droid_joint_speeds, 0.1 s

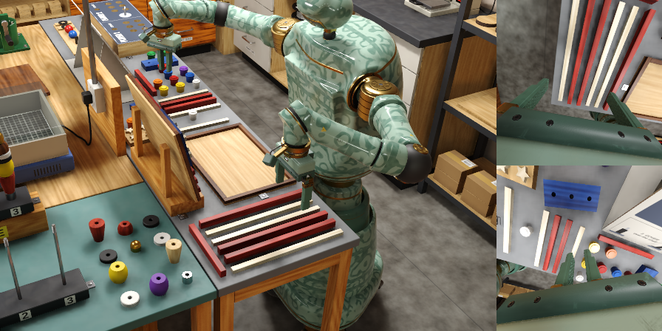R joints 87 76 -58 102 144 -138 45, 454 -444 136, 0 1 -100, 56 -83 -1, 20. L joints 101 72 -71 112 151 -139 94, 439 371 157, -2 -1 -100, 1 -100 1, 110. Torso joints 247. Base. Camera 1143 1408 1101, -40 -72 -57, -88 47 3

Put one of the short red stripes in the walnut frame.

[-0.25, 0.02, 0.21, -0.35, -0.20, 0.05, -1.12, 0.82, 0.00, 0.00, 0.00, 0.00, 0.00, 0.00, 0.00, 0.00, 0.000, 0.000, 0.000, 0.00]
